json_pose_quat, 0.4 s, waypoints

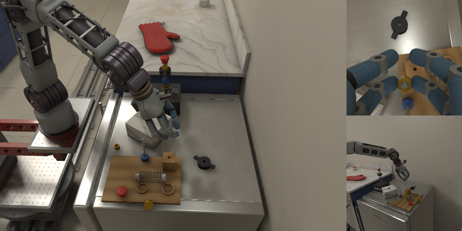R 843 -285 168, 45 -5 -89, -12 -99 0, 11, tips 18 -13 146, 18 13 147, -18 15 147, -18 -14 147. Base. Camera 872 -805 746, -3 71 -70, 100 4 0
{"arm": {"position": [0.843, -0.285, 0.168], "rotation": [0.012, 0.970, -0.058, 0.235], "gripper": 0.011, "thumb": [0.018, -0.013, 0.146], "index": [0.018, 0.013, 0.147], "middle": [-0.018, 0.015, 0.147], "ring": [-0.018, -0.014, 0.147]}, "base": [0.000, 0.000, 0.000]}

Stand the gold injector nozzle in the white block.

{"arm": {"position": [0.777, -0.174, 0.168], "rotation": [0.055, 0.943, -0.236, 0.227], "thumb": [0.018, -0.014, 0.147], "index": [0.018, 0.014, 0.147], "middle": [-0.018, 0.010, 0.145], "ring": [-0.018, -0.009, 0.145]}}
